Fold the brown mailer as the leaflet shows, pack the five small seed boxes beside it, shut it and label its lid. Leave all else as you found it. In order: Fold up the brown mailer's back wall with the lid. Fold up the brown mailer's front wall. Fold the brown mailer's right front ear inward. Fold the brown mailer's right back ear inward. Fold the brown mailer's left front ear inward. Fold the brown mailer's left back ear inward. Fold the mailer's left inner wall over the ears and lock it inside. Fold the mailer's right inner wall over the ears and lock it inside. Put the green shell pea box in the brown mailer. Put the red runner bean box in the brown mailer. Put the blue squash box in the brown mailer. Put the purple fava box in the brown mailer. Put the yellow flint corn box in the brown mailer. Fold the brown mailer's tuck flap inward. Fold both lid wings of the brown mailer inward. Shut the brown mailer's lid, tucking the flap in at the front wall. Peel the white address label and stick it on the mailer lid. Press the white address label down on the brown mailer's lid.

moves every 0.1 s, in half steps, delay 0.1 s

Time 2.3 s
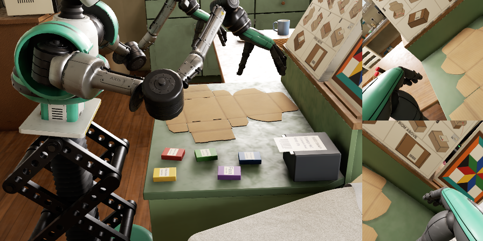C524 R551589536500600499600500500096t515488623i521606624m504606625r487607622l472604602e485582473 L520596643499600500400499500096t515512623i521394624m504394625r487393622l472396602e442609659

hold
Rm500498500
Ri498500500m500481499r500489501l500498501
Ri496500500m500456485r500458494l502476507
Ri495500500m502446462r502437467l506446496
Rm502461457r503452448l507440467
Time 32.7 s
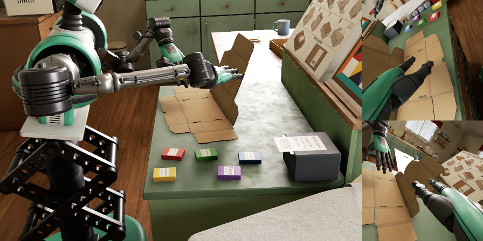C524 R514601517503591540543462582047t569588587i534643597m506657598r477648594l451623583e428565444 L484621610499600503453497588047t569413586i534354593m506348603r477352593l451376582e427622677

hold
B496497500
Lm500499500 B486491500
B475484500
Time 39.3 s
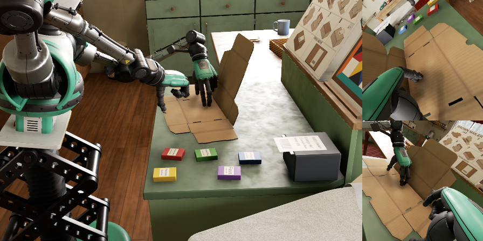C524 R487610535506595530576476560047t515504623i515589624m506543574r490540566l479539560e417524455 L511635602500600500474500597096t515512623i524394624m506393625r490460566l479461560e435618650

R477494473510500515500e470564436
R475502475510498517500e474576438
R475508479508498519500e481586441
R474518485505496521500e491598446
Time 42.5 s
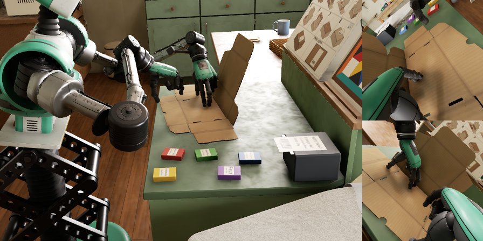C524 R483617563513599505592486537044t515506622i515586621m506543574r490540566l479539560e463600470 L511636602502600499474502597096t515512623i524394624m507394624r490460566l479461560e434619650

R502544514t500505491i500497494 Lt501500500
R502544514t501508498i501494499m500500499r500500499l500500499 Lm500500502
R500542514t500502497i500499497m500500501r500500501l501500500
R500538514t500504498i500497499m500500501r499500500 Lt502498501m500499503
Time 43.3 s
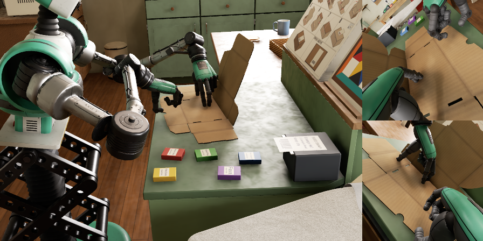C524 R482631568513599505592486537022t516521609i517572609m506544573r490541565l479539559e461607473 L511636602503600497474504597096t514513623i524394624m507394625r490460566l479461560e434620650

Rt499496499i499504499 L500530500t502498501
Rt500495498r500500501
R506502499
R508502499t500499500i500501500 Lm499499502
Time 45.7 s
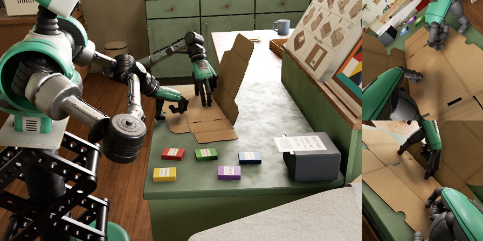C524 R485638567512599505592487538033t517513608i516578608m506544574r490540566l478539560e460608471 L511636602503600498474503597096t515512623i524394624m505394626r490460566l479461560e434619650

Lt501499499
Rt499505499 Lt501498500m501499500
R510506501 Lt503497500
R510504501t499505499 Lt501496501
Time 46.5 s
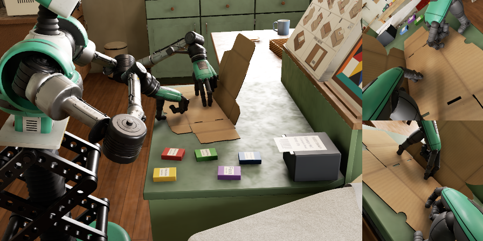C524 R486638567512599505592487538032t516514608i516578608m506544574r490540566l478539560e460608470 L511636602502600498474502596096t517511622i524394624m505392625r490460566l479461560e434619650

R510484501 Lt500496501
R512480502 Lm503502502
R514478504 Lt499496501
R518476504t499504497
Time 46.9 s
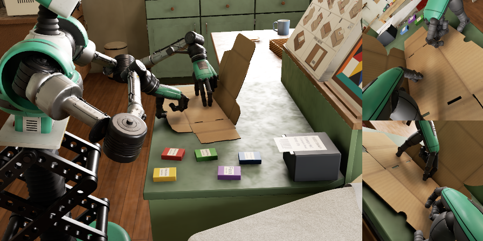C524 R486636567512599505592487538031t516515608i516578608m506544574r490540566l478539560e460607471 L511636602503600498473503596096t517511622i524394624m506392625r490460566l479461560e434619650

R520474505
R516476504t500499500 Lt498496501m503503501
R516476502t501496501
R518478502e510484503 Lt497496501m503503502
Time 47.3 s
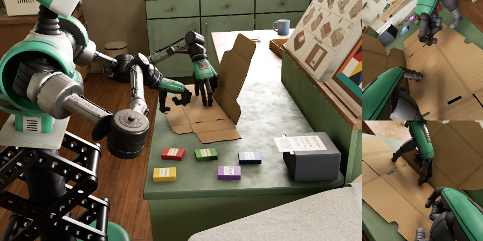C524 R488631568512599505592487538027t515519606i516578608m506544574r490540566l478539560e462606472 L511636602502600498473503596096t517511623i524394624m506392625r490460566l479461560e434619650

R520480503t500498501 Lm503504502
R522482503 Lt497496501
R522484503 Lm504504502
R520488503 Lt497496501
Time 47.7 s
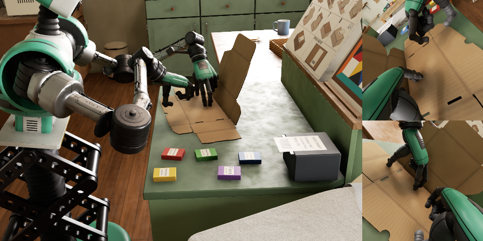C524 R492626568512599505592487537030t516516607i516578608m506544574r490540566l478539560e463603473 L511636602502600498473503596096t517511623i524394624m506392625r490460566l479461560e434619650

R518490504 Lt496496501
Lm504504501
R500496500 Lt496496500m504505501
R482500496 Lt496497500
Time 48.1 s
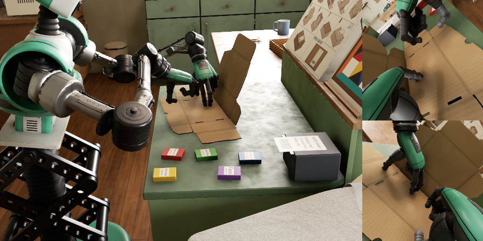C524 R495624569512599505592487537030t516516607i516578608m506544574r490540566l478539560e464602474 L511636602502600498473503596096t516510623i524394624m506393625r490460566l479461560e434619650

R463508493 Lt496496500m504505502
R453520492
R457534492
R471548494 Lm504506502
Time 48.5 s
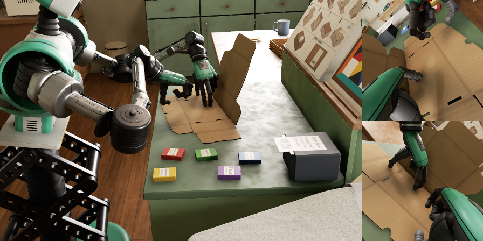C524 R488625568513599505592486538030t516516607i516578608m506544574r490540566l478539560e463603473 L511636602502600498473502596096t515510623i524394624m506392625r490460566l479461560e434619650

R486558496e485518488
R498550498e489512491
R502528500 Lm504507502
Lt498497501
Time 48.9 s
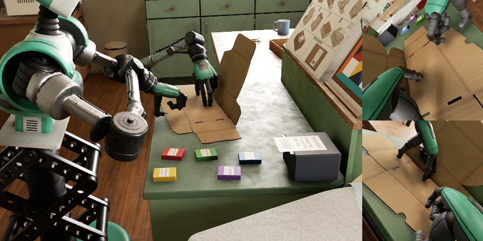C524 R484635567513599505592486537030t516516607i516578608m506544574r490540566l478539560e460607470 L511636602502600498473502596096t515510622i524394624m506393625r490460566l479461560e434619650

hold
hold
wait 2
R500500502
Lm504507502
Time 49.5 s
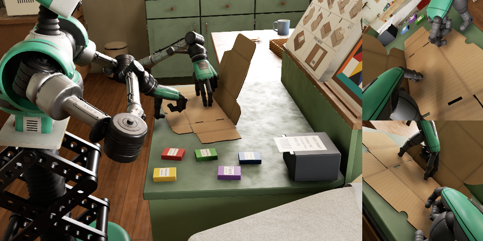C524 R484636567512599505592487537030t516516607i516578608m506544574r490540566l478539560e460607470 L512636602502600498473502596096t515510623i524394624m506393625r490460566l479461560e434619650

Lt499497500
hold
Lt499497501
hold
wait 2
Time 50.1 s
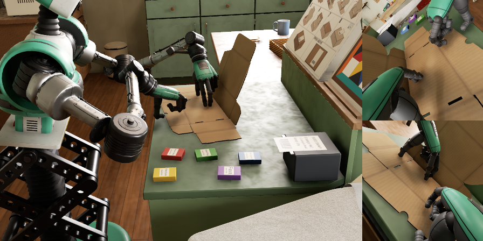C524 R484636567512599505592487537030t516516607i516578608m506544574r490540566l478539560e460607471 L512636602503600498473503596096t515510623i524394624m506393625r490460566l479461560e434619650

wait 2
Lm503507503
Lt499498500
hold
Lm504508502
Lt500497501
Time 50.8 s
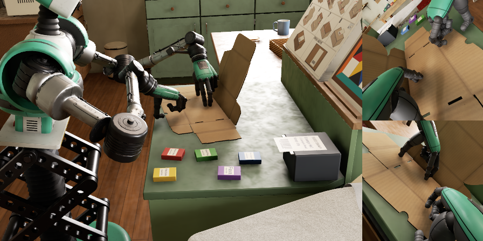C524 R484636567512599505592487537030t516516607i516578608m506544574r490540566l478539560e460607471 L512636602503600498473503596096t515510623i524394624m506393626r490460566l479461560e434619650

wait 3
Lt500497500
Lt500498500m503507501
Lt500497500
Lt500498500
hold
Lm503508502
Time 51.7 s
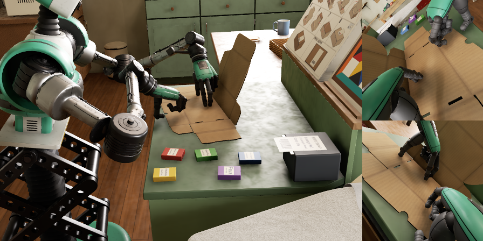C524 R484636567512599505592487537030t516516607i516578608m506544574r490540566l478539560e460607471 L512636602503600498473502596096t515510622i524394624m506393625r490460566l479461560e434619650

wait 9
Lm503509503
hold
hold
hold
hold
hold
hold
hold
Lm503509502
hold
hold
hold
hold
Lt501498501
Lm502509501
hold
hold
Lm503508502
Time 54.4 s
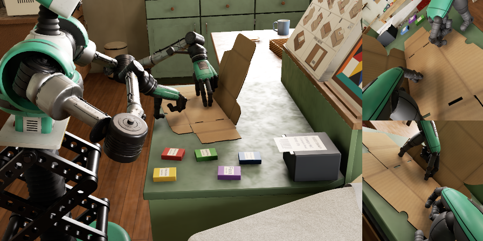C524 R484636567512599505592487537030t516516607i516578608m506544574r490540566l478539560e460607470 L512636601503600498473503596096t515511622i524394624m506394625r490460566l479461560e434619650

hold
Lm503507502
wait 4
Lm503507503
hold
R502502500
R504506499
R507510495500498500500
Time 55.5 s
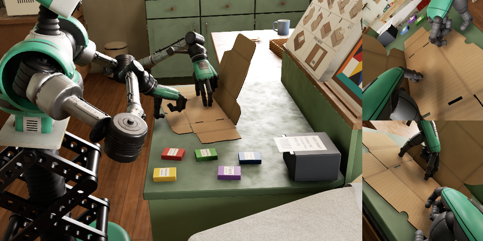C524 R484636567512599505592486537030t516516607i516578608m506544574r490540566l478539560e460607471 L512636602503600498473503596096t515510623i524394624m506394626r490460566l479461560e434619650

R509512495500496500500
R509514495500496500500
R506510497
hold
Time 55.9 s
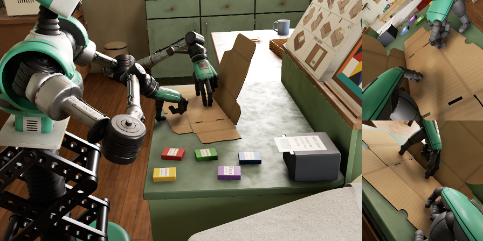C524 R485638566513599506591486539030t516516607i516578608m506544574r490540566l478539560e459608469 L512636602503600498473503596096t515510623i524394624m506394626r490460566l479461560e434619650

hold
Lm504508501
hold
R506506499
R510506499t499499500
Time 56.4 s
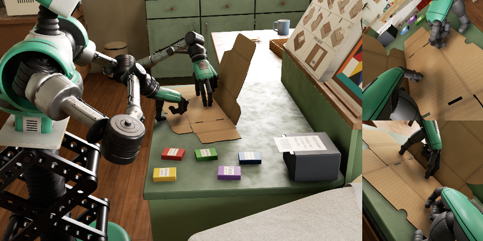C524 R485638566512599505591487540030t517516607i516578608m506544574r490540566l478539560e459607468 L512636602503600498473503596096t515510623i524394624m506394625r490460566l479461560e434619650

R514506502
R516504502t498500500
R516504502
R516504502 Lt502498500
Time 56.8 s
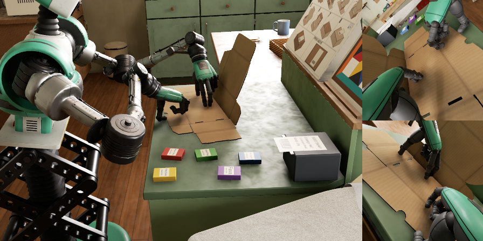C524 R486638566512599505591487540032t517514607i516578608m506544574r490540566l478539560e459607469 L511636601503600498473503596096t515510623i524394624m506394625r490460566l479461560e434619650

hold
Rt498504499 Lm503507502
Rt497505499
Rt497505498 Lt503498501
Rt497505498 Lm503507503
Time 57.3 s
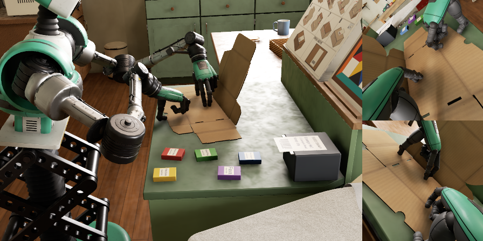C524 R487638566512599505591487540033t517513608i516578608m506544574r490540566l478539560e459607469 L511636602503600498473503596096t515510622i524394624m507394625r490460566l479461560e434619650

Rt498506498
Rt498505498
Rt498505498 Lm503506502
R512502502
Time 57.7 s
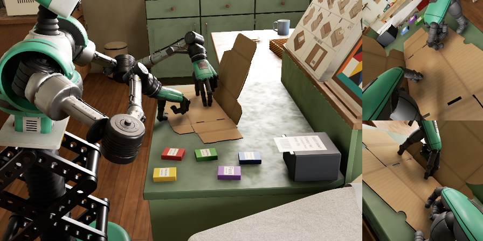C524 R487638566512599505591487540032t515515607i516578608m506544574r490540566l478539560e459607469 L511636602503600498473503596096t516510623i524394624m506394626r490460566l479461560e434619650

R512498502500498498500t499505498
R514494502 Lm504505501
R514490502
hold
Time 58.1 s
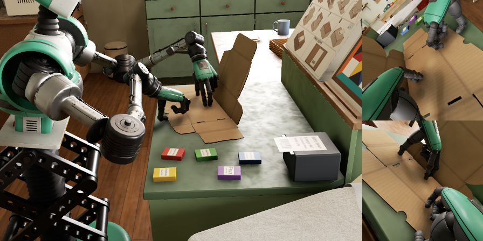C524 R487638566512599505590487541031t515515608i516578608m506544574r490540566l478539560e459607468 L512636602503600498473503596096t516510623i524394624m506395626r490460566l479461560e434619650

hold
hold
Rt500504497 Lt500498500m504504502
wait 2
Rt500503497
hold
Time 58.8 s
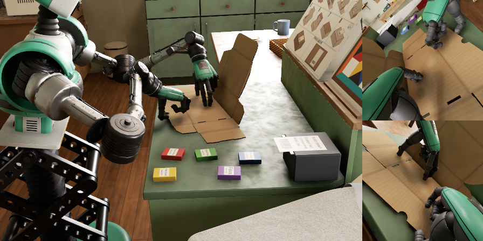C524 R487637566512599505590487541030t515517607i516578608m506544574r490540566l478539560e459607468 L512636602503600498473503596096t516509623i524394624m506394625r490460566l479461560e434619650

Lm504504501
R510496503
R512492502502498500500t500502498
R516486498502496500500 Lt500498500
R518480498500496498500
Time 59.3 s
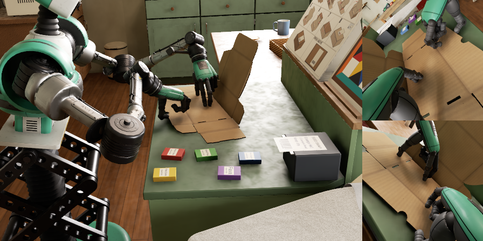C524 R487636566512599506590487542030t516516607i516578608m506544574r490540566l478539560e459607468 L511636602503600498473502596096t516510622i524394624m506394625r490460566l479461560e434619650

R516478500
R516476504t499501498
R514478504t500497501
R516476504 Lt499499500
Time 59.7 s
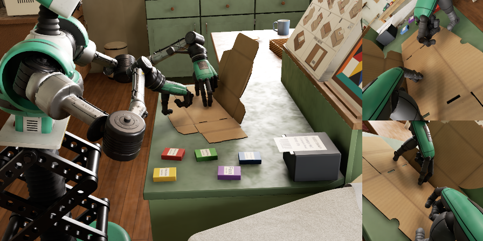C524 R490632566513599506589486543027t516519606i516578608m506544574r490540566l478539560e460605467 L512636602502600498473502596096t517509622i524394624m507393625r490460566l479461560e434619650

R518478504 Lt498499500m503505502
R520480505e509484505
R520480505
R520482505
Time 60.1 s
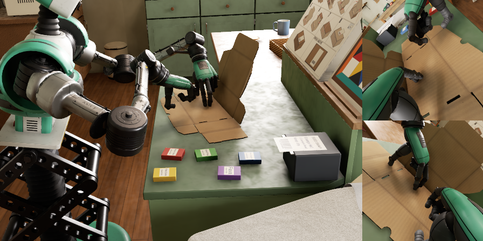C524 R494627567513599506589486543030t516516607i516578608m506544574r490540566l478539560e462602469 L512636602502600498473502596096t516509622i524394624m507393625r490460566l479461560e434619650

R522486505
R518490504
R514494504 Lt497498500
R504496501 Lm502505502
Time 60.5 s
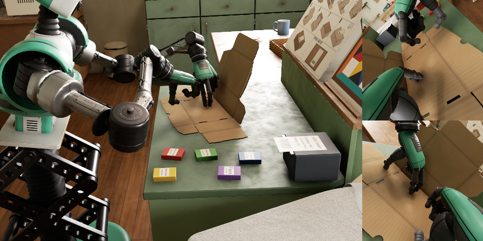C524 R497624568513599506589486543030t516516607i516578608m506544574r490540566l478539560e463600470 L512636602502600498473503596096t516509622i524394624m507394625r490460566l479461560e434619650

R492498497
R473504492
R457512488
R455526488
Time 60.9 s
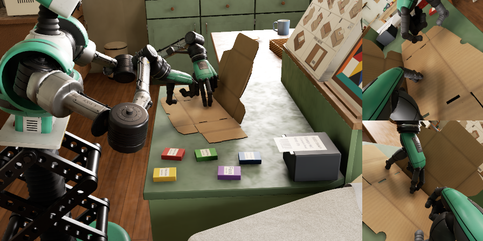C524 R493624567513599506589485543030t516516607i516578608m506544574r490540566l478539560e463601470 L511636602502600498473503596096t516509622i524394624m506393625r490460566l479461560e434619650

R463540491 Lm502505503
R478552495500500502500
R492558499e487516490
R500542500
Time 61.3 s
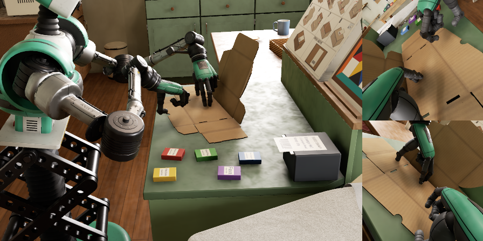C524 R486633565513599506589486543030t516516607i516578608m506544574r490540566l478539560e459604467 L511636602503600498473503596096t515509622i524394624m506394626r490460566l479461560e434619650

hold
Lm503505501
hold
hold
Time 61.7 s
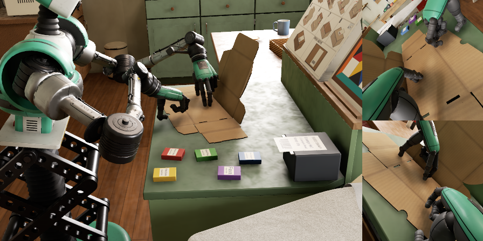C524 R486636565513599506589486543030t516516607i516578608m506544574r490540566l478539560e458605466 L511636602503600498473503596096t515509622i524394624m506394626r490460566l479461560e434619650

hold
hold
R502502500
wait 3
Lm502505501
hold
Lt499499501
hold
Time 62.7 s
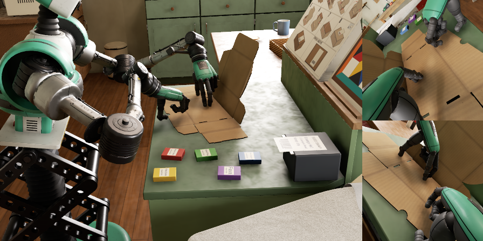C524 R486637565513599506589486543030t516516607i516578608m506544574r490540566l478539560e458605466 L511636602502600498473502596096t515509622i524394624m506394625r490460566l479461560e434619650

L498524500509502505500
L498526500515502508500m503504502
L498528500519502509500t499500500
L496532499519504509500t500503500m502504503
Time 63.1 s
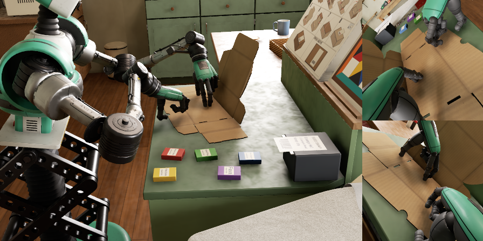C524 R486636565513599506589486543030t516516607i516578608m506544574r490540566l478539560e458605466 L512636601502600501473499596096t514508623i524394624m507394624r490460566l479461560e435618650

L496534499517506508500t501504500
L498536502513508510500m502504504
L500536502513510510500
L498536500513512510500
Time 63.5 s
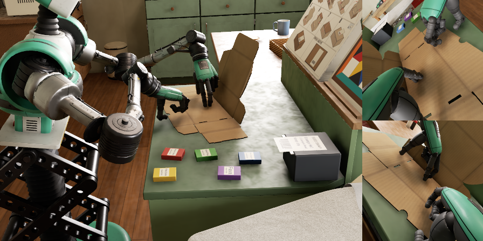C524 R486636565513599506589486543030t516516607i516578608m506544574r490540566l478539560e458605466 L512635601502600504476497597096t515512623i524394624m506394624r490460566l479461560e436617649

L498536500513512508500
L498538500513512508500
L498538500515512510500m503502503
L496536499515512510500m503501503
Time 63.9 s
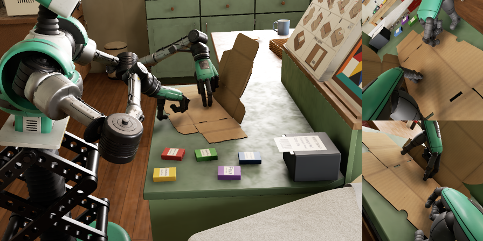C524 R486636565513599506589486543030t516516607i516578608m506544574r490540566l478539560e458606466 L513635601503600503482497598096t515512623i524394624m506396625r490460566l479461560e437617649

L496538499
Lm504500503
Lm505499503
hold
Lm505498502
Lm506497502
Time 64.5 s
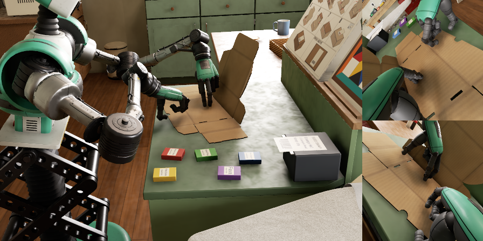C524 R486636565513599506589486543030t516516607i516578608m506544574r490540566l478539560e458605466 L513635601503600503485497599096t515512623i524394624m505396626r490460566l479461560e438616648

R506504499
R508508499500498500500 L494540501511504509500
R510512497 L494540501507504509500m506496502
R512510500500498500500 L494540501503504506500
R514506502 L494540501505504507500m506496501
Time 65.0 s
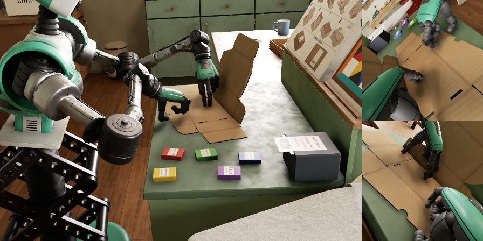C524 R487638565513599506589486544030t516516607i516578608m506544574r490540566l478539560e458606465 L513635602503600500485500599096t515512623i524394624m506395626r490460566l479461560e438616648

R516504502 Lm506496501
R516502502 L493536495
Lm506497501
R512504502
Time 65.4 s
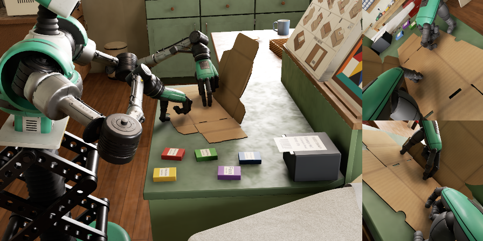C524 R489638565512599506589486544032t516514607i516578608m506544574r490540566l478539560e458606466 L513636602504600498485503599096t515512623i524394624m506394626r490460566l479461560e437617648

Lm506497500
Rt499503499
hold
R510500501t499504499
R510496501
R510492501 Lt501500500
R512488502t499505498
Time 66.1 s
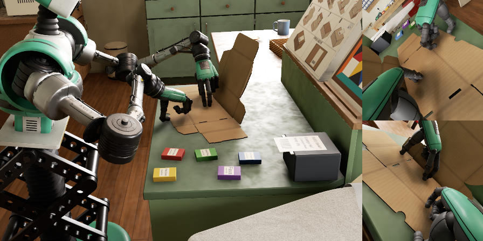C524 R489638565512599506589486544033t516513608i516578608m506544574r490540566l478539560e458606466 L513636602504600498485502599096t515512623i524394624m506393625r490460566l479461560e437617648

R512482502
R514478502t498506497
R518478502 Lm507498502
R522476505t498507496
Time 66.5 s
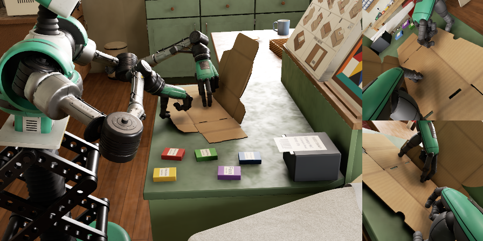C524 R489635565512599506589486544033t517513609i516578608m506544574r490540566l478539560e459605466 L513636602504600498485502599096t515512623i524394624m506393625r490460566l479461560e437617648

R526474505
R529474508t498507495
R531478508t498507495 Lt501499499
R535482509t498507495
